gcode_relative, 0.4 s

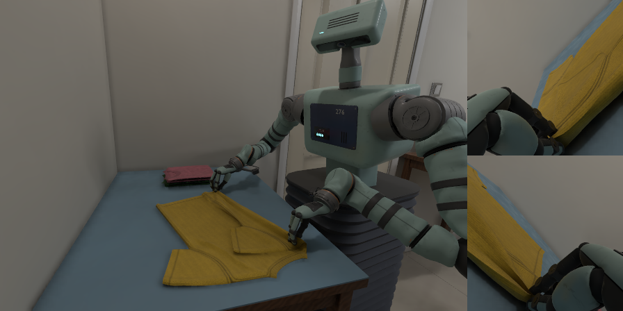R 417 -233 23, 44 9 -89, 88 16 45, 0, tips 13 30 105, 18 41 105, 2 40 104. L 345 140 23, 37 4 -93, -92 -11 -38, 0, tips 13 -30 105, 19 -42 106, 4 -41 105. Base. Camera 714 542 371, -41 -88 -25, -91 42 4

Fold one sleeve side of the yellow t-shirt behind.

T1 M100 (thumb) -0.9 -3.2 3.4
T1 M100 (index) 0.5 3.7 2.3
T1 M100 (middle) 0.0 3.1 1.8
T2 G91 G1 X1.4 Y0.9 Z-0.3
T2 M100 (thumb) -0.8 3.3 3.5
T2 M100 (index) 0.2 -3.6 3.2
T2 M100 (middle) -0.4 -3.0 1.4
